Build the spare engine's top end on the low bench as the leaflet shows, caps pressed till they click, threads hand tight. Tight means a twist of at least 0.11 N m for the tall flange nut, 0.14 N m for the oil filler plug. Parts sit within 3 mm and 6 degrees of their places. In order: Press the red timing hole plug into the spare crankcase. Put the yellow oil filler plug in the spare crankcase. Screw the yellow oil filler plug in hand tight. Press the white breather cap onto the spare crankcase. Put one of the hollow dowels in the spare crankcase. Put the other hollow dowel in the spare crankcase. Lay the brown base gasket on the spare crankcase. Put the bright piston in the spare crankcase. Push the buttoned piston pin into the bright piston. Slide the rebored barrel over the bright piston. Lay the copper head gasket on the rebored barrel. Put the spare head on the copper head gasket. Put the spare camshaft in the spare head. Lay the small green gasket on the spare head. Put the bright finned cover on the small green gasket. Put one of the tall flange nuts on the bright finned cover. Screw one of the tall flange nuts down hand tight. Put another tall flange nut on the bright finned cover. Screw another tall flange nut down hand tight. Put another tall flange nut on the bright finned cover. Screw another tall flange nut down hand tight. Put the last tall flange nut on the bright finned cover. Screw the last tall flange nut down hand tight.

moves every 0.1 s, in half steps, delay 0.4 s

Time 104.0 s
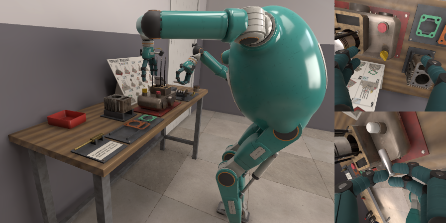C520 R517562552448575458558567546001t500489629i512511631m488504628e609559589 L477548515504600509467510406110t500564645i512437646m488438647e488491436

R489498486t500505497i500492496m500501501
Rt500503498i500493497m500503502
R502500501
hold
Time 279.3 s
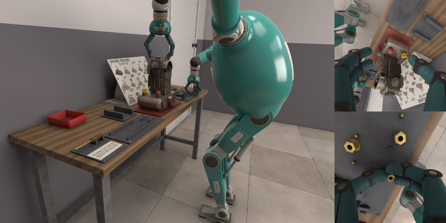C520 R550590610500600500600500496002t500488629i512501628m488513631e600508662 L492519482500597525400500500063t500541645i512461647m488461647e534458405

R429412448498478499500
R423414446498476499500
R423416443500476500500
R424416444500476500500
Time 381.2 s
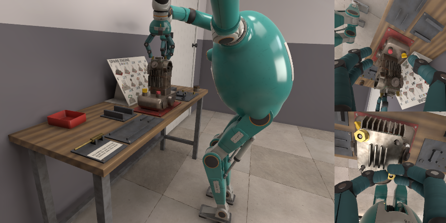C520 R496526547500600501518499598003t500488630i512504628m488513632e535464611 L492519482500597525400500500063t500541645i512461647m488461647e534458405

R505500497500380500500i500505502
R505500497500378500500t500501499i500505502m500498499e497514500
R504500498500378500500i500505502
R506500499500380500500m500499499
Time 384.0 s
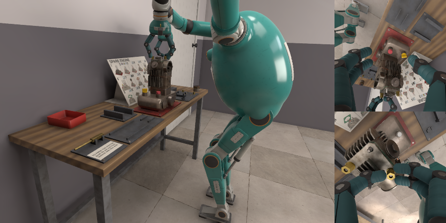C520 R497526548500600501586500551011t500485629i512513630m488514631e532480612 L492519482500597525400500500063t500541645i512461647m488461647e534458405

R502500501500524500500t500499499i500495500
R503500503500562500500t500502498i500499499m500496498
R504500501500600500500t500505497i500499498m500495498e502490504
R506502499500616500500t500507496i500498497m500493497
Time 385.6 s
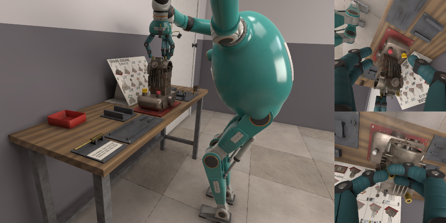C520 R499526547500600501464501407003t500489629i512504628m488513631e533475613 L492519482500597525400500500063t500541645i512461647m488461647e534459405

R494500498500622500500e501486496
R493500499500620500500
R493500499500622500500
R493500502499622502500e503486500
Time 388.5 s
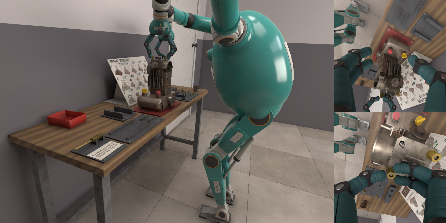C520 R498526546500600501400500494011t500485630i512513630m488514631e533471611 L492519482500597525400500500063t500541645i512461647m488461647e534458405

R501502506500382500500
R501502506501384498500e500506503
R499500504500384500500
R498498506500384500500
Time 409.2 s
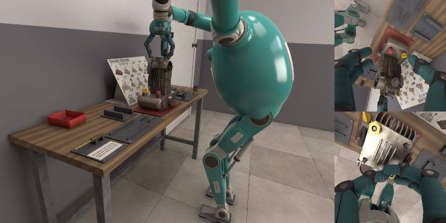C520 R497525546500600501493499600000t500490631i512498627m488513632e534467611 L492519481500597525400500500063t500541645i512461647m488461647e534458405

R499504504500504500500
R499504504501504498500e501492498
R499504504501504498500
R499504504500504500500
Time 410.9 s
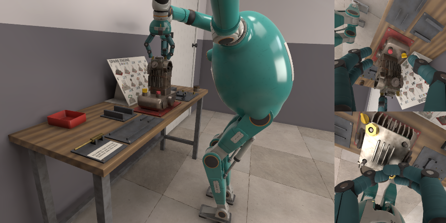C520 R497525547500600501499499600000t500490631i512498627m488513632e534466611 L492519481500597525400500500063t500541645i512461647m488461647e534459405

R499504504501504498500
hold
R499504504500504500500
hold
hold
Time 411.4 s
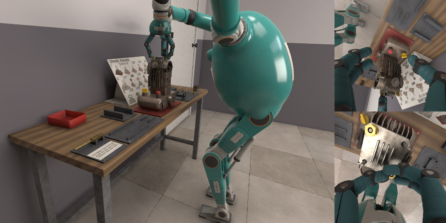C520 R497525547500600500501500600000t500490631i512498627m488513632e534466611 L492519481500597525400500500063t500541645i512461647m488461647e534459405

R499504504502504501500
hold
R499504504501504498500
hold
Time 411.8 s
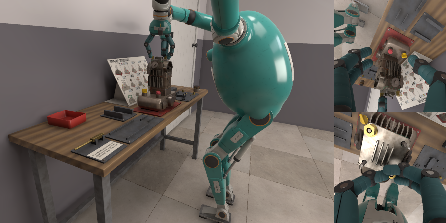C520 R497525547500600500502500600000t500490631i512498627m488513632e534466611 L492519481500597525400500500063t500541645i512461647m488461647e534459405

hold
R499504504500504500500
hold
hold
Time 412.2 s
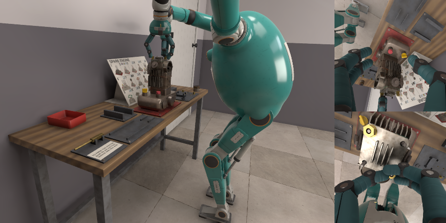C520 R497525547500600501504499600000t500490631i512498627m488513632e534465611 L492519481500597525400500500063t500541645i512461647m488461647e534459405

hold
hold
hold
hold
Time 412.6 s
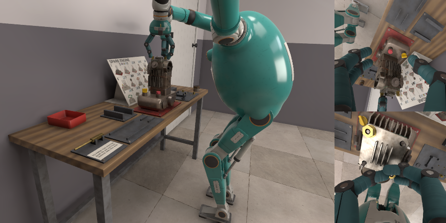C520 R497525547500600500505500600000t500490631i512498627m488513632e534465611 L492519481500597525400500500063t500541645i512461647m488461647e534459405

hold
hold
R499504504500504500500t500518488m500477483
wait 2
R499504504501502498500
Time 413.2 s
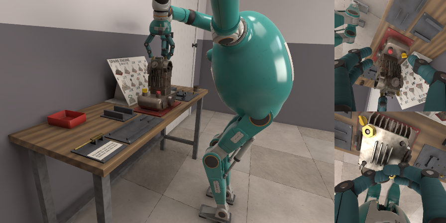C520 R497525547500600500506500600000t500490631i512498627m488513632e534465611 L492519481500597525400500500063t500541645i512461647m488461647e534459405

R499504504501504498500
hold
hold
R499504504502504501500
hold
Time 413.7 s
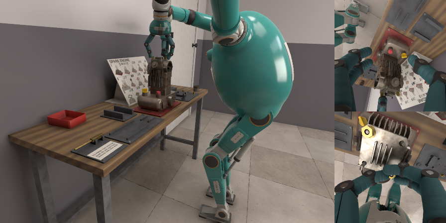C520 R496525547500600500507500600000t500490631i512497627m488513632e534465611 L492519481500597525400500500063t500541645i512461647m488461647e534459405

R499504504501504498500
hold
R499504504500504500500
hold
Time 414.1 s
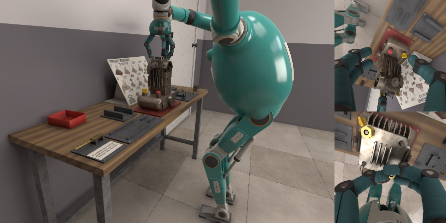C520 R496525547500600501509499600000t500490631i512497627m488513632e534465611 L492519481500597525400500500063t500541645i512461647m488461647e534459405

hold
R499504504501504498500
hold
hold
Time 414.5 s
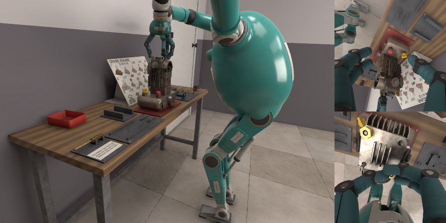C520 R496525547500600500511500599000t500490631i512497627m488513632e534465611 L492519481500597525400500500063t500541645i512461647m488461647e534459405

R499504504500504500500
hold
hold
hold
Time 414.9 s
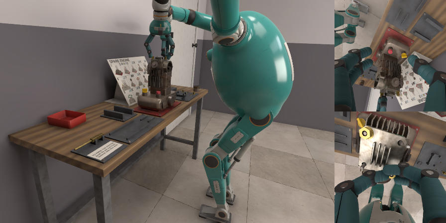C520 R496525547500600501512499599000t500490631i512497627m488513632e534465611 L492519481500597525400500500063t500541645i512461647m488461647e534459405

hold
hold
hold
hold
hold
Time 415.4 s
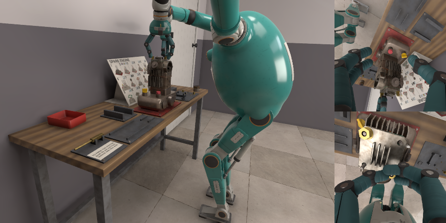C520 R496525547500600500513500599000t500490631i512497627m488513632e534465611 L492519481500597525400500500063t500541645i512461647m488461647e534459405

R499504504501502498500
hold
R499504504502504501500
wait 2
R499504504501502498500
R499504504501504498500
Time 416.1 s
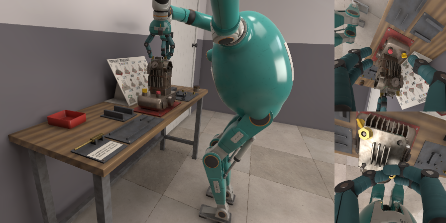C520 R496525547500600500514499599000t500490631i512497627m488513632e534465611 L492519481500597525400500500063t500541645i512461647m488461647e534459405

hold
hold
R499504504500504500500
hold
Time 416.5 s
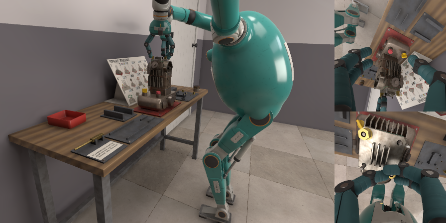C520 R496525547500600501515499599000t500490631i512497627m488513632e534465611 L492519481500597525400500500063t500541645i512461647m488461647e534459405

hold
R499504504501504498500
hold
hold
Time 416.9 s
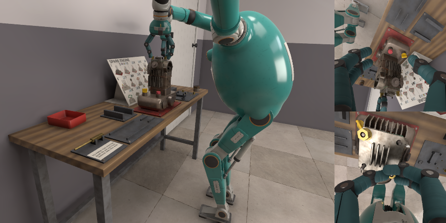C520 R496525547500600501517499599000t500490631i512497627m488514632e535465611 L492519481500597525400500500063t500541645i512461647m488461647e534459405

hold
R499504504500504500500
hold
hold
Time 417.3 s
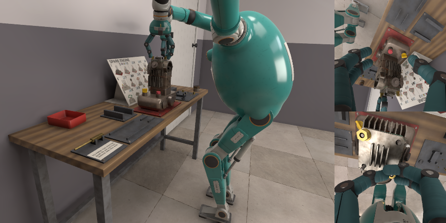C520 R496525547500600501518499598000t500490631i512497627m488514632e534465611 L492519481500597525400500500063t500541645i512461647m488461647e534459405

hold
hold
hold
hold
hold
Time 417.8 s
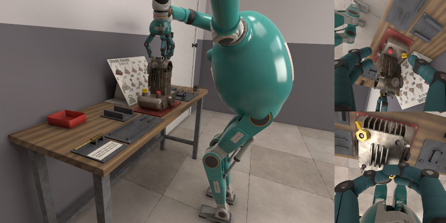C520 R496525547500600501519500598000t500490631i512497627m488513632e535465611 L492519481500597525400500500063t500541645i512461647m488461647e534459405

R499500502500500500500
hold
hold
hold
R500500500500500500500
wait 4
R499502502501490498500t500509495i500497498m500487492
R499504502501474498500t500499500i500499500m500499500
R500504500501440498500t500498500i500501500m500502500
R501504498500408500500t500497500i500503500m500504501
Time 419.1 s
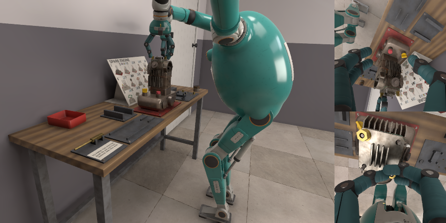C520 R496525547500600500519500598000t500490631i512497627m488514632e535465611 L492519482500597525400500500063t500541645i512461647m488461647e534459405

R503502497500392500500t500496500i500505500m500505501
R504500495500388500500t500496499i500513501m500504499e497510497
R504500495500388500500t500497498i500512502m500499498
R505500497500390500500i500510503m500497499
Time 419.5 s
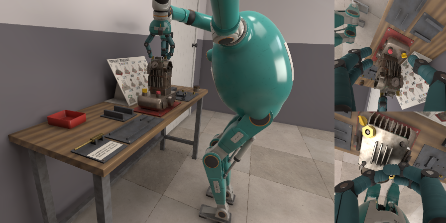C520 R496525547500600501496499600000t500489631i512498627m488513632e534466611 L492519481500597525400500500063t500541645i512461647m488461647e534459405

R507502498500390500500t500500499m500497499
R506500499500390500500t500501500i500503502e499510504
R504500501500390500500
R506500502500390500500
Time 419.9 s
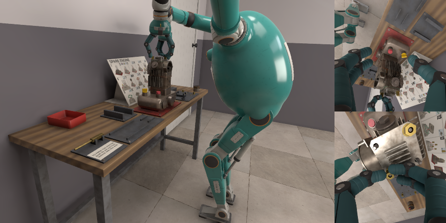C520 R497525546500600501425500567011t500485630i512508628m488517632e533469611 L492519482500597525400500500063t500541645i512461647m488461647e534458405

R506498502500388500500m500499500e502508507
R503500503500398500500
R500500503500436500500
R502502501500474500500
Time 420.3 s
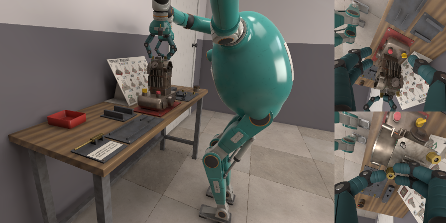C520 R498526546500600501402500481012t500485630i512513631m488515631e533473612 L492519482500597525400500500063t500541645i512461647m488461647e534459405

hold
R500500500
R500500500500500500500t500504500i500496500m500496500
R500500500501488498500t500505500i500495500m500495500
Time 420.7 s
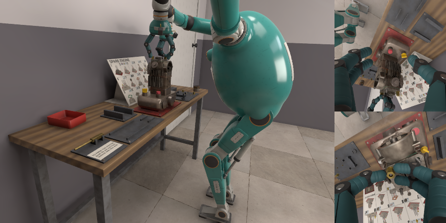C520 R499526546500600501429501429011t500485630i512513631m488514631e533474612 L492519482500597525400500500063t500541645i512461647m488461647e534459405

R500500500501480498500t500505500i500495500m500495500
Rt500499500i500495500m500500499
R501502498498502499500t500500499i500499500m500498499
R501502498498510499500t500507495i500495497m500493496
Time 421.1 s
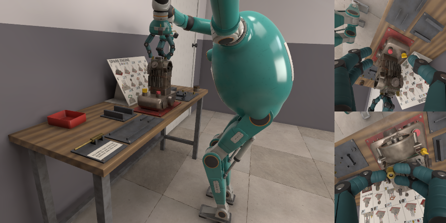C520 R499526546500600501430501428010t500486630i512513631m488513631e533474612 L492519482500597525400500500063t500541645i512461647m488461647e534459405

R501500498500514500500t500514491i500491494m500487493
R500500497500526500500
R500500497500540500500t500514490i500494496m500486492
R498500496500544500500t500515488i500496497m500484490
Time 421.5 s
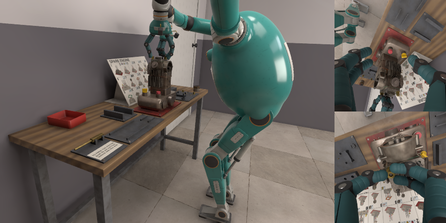C520 R499526546501600501436501423005t500487630i512507631m488512631e533475612 L492519482500597525400500500063t500541645i512461647m488461647e534459405

R499500494500546500500t500516487i500496497m500482489
R498500493500546500500i500496497e501486496
R498500493500542500500t500518487i500494497m500480488
R498500496500528500500
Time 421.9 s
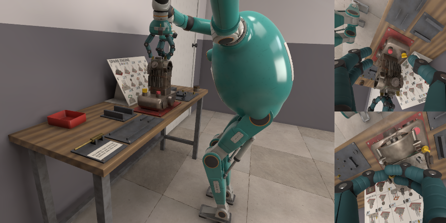C520 R499526547501600501422501437000t500489630i512500626m488513632e533475612 L492519482500597525400500500063t500541645i512461647m488461647e534459405

Rm500479487
hold
hold
hold
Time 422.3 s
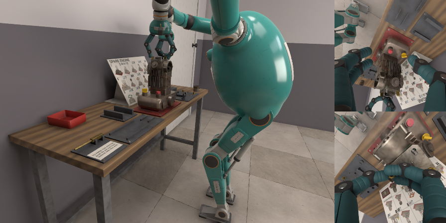C520 R499526546501600501406501467000t500490629i512499626m488513632e533473611 L492519482500597525400500500063t500541645i512461647m488461647e534459405

hold
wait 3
R498500496499502502500
R498500496499504502500
R498500496500504500500
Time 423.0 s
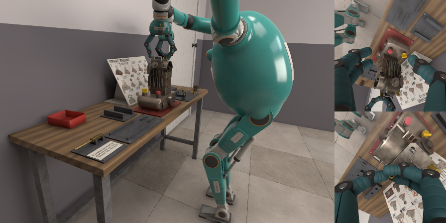C520 R499526546501600501405501469000t500490629i512498626m488513632e533473611 L492519482500597525400500500063t500541645i512461647m488461647e534459405

R498502496500504500500
R497502497500504500500
R497500497500504500500
R497502497500504500500
R498502496500504500500
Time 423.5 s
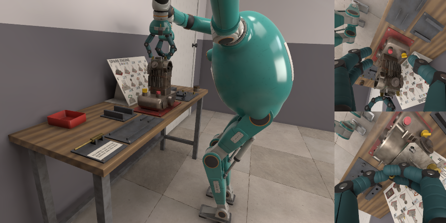C520 R499526546501600501404501471000t500490629i512498626m488513632e533472612 L492519482500597525400500500063t500541645i512461647m488461647e534459405

R498502496500504500500t500517488m500478485
R497502497500504500500
R497502497500504500500
R497502497500506500500
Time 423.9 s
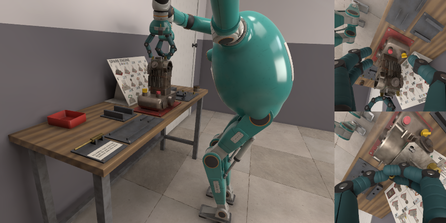C520 R499526546501600501404501473000t500490630i512498626m488513632e533472612 L492519482500597525400500500063t500541645i512461647m488461647e534459405

hold
R497502497500504500500
R497502497500504500500
R497502497500504500500
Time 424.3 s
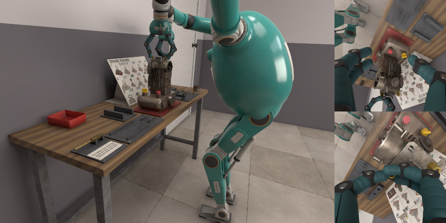C520 R499526546501600501403501475000t500490630i512498626m488513632e533472611 L492519482500597525400500500063t500541645i512461647m488461647e534459405

R497502497500506500500
hold
hold
hold
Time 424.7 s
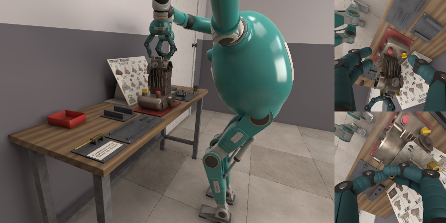C520 R499526546501600501403501477000t500490630i512498626m488513632e533472611 L492519482500597525400500500063t500541645i512461647m488461647e534459405

hold
hold
hold
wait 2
R497502497500504500500
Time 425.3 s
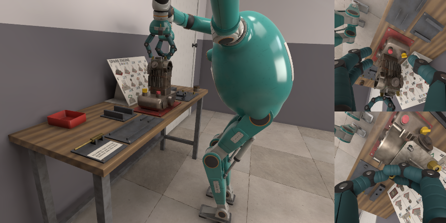C520 R499526546501600501402501478000t500490630i512498626m488513632e533472611 L492519482500597525400500500063t500541645i512461647m488461647e534459405

hold
R497502497500504500500
R497502497499504502500
R497502497499504502500t500517489m500477484
R497502497500504500500
R497502497500506500500
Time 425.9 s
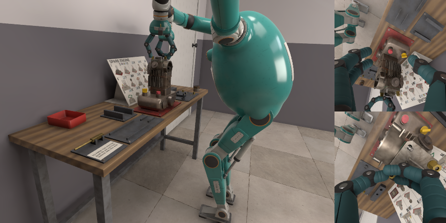C520 R499526546501600501402501480000t500490630i512498626m488513632e533472611 L492519482500597525400500500063t500541645i512461647m488461647e534459405

hold
R497502497500504500500
R497502497500504500500
R497502497500504500500
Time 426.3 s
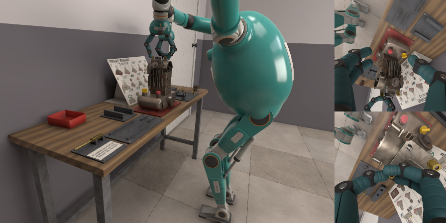C520 R499526546501600501402501481000t500490630i512498626m488513633e533472612 L492519482500597525400500500063t500541645i512461647m488461647e534459405

R497502497500504500500
R497502497500504500500
R497502497500504500500
R497502497500504500500
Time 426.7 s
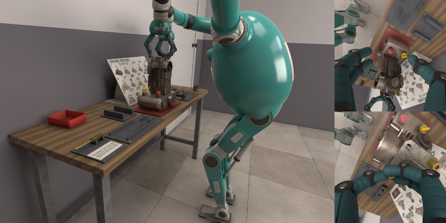C520 R499526546501600501401501484000t500490630i512498626m488513633e533472611 L492519482500597525400500500063t500541645i512461647m488461647e534459405

hold
hold
hold
hold
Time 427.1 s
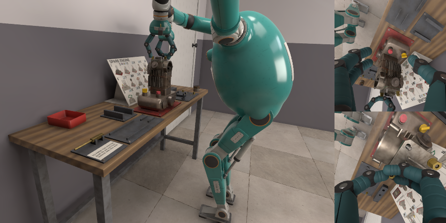C520 R499526546501600501401501485000t500490630i512498626m488513633e533472611 L492519482500597525400500500063t500541645i512461647m488461647e534459405

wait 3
R497502497500506500500
R497502497500510500500t500517490m500477483
R497502497502510501500
R497502497502510501500
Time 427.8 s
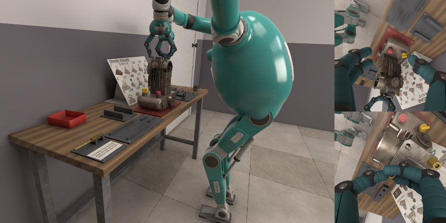C520 R499526546501600501401501486000t500490630i512498626m488513633e533472611 L492519482500597525400500500063t500541645i512461647m488461647e534459405

hold
R498502499499504502500
hold
hold
